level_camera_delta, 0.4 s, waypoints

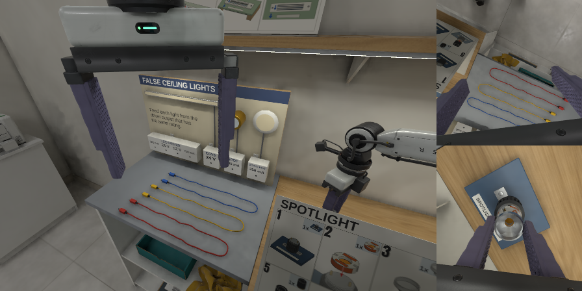R 339 471 383, 0 100 0, 86 0 52, 44. L -62 151 206, 0 100 0, -99 0 -16, 128. Base. Camera 595, 0 52 85, 100 0 0

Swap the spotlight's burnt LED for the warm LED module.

R500508500500500500490 L500500500 B500500500
